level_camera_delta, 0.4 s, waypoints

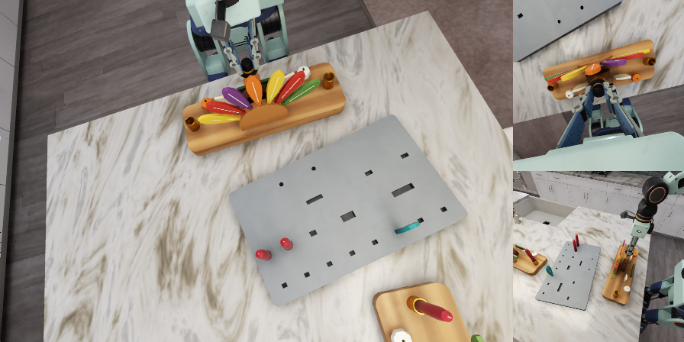R -107 477 403, 0 100 0, -97 0 -24, 23. Camera 700, -17 94 31, 98 17 0

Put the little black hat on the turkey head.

R500505501500501500494
